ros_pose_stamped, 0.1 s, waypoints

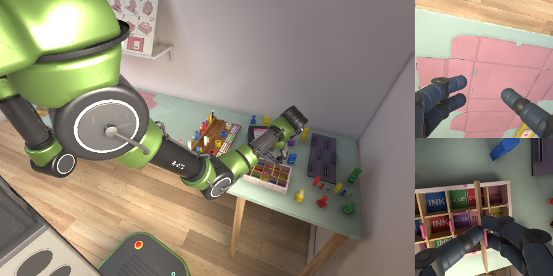R 621 -392 111, 16 -22 -96, 15 -96 24, 0, tips 0 -7 144, 12 6 146, -12 6 145. L 378 428 194, 17 23 -96, -28 94 17, 39, tips 0 29 145, 12 -27 146, -12 -27 146. Base. Camera -44 -506 792, 61 42 -67, 56 -83 -1
right_pose: {position: {x: 0.6210, y: -0.3917, z: 0.1112}, orientation: {x: 0.987, y: 0.084, z: 0.073, w: 0.117}}
right_gripper: {position: 0.0000}
right_thumb: {thumb_x: 0.0000, thumb_y: -0.0074, thumb_z: 0.1437}
right_index: {index_x: 0.0115, index_y: 0.0056, index_z: 0.1457}
right_middle: {middle_x: -0.0115, middle_y: 0.0060, middle_z: 0.1454}
left_pose: {position: {x: 0.3784, y: 0.4284, z: 0.1937}, orientation: {x: -0.133, y: 0.981, z: 0.101, w: 0.101}}
left_gripper: {position: 0.0391}
left_thumb: {thumb_x: 0.0000, thumb_y: 0.0287, thumb_z: 0.1452}
left_index: {index_x: 0.0115, index_y: -0.0274, index_z: 0.1461}
left_middle: {middle_x: -0.0115, middle_y: -0.0274, middle_z: 0.1461}
base: {forward: 0.0000, left: 0.0000, turn_left: 0.000}

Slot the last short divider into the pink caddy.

right_pose: {position: {x: 0.6203, y: -0.3863, z: 0.0842}, orientation: {x: 0.989, y: 0.086, z: 0.053, w: 0.112}}
right_thumb: {thumb_x: 0.0000, thumb_y: 0.0187, thumb_z: 0.1277}
right_index: {index_x: 0.0115, index_y: -0.0202, index_z: 0.1298}
right_middle: {middle_x: -0.0115, middle_y: -0.0178, middle_z: 0.1315}
left_pose: {position: {x: 0.3778, y: 0.4284, z: 0.1940}, orientation: {x: -0.136, y: 0.980, z: 0.103, w: 0.100}}
left_gripper: {position: 0.0392}
left_thumb: {thumb_x: 0.0000, thumb_y: 0.0290, thumb_z: 0.1453}
left_index: {index_x: 0.0115, index_y: -0.0278, index_z: 0.1462}
left_middle: {middle_x: -0.0115, middle_y: -0.0278, middle_z: 0.1462}
base: {forward: 0.0005, left: 0.0000, turn_left: 0.000}
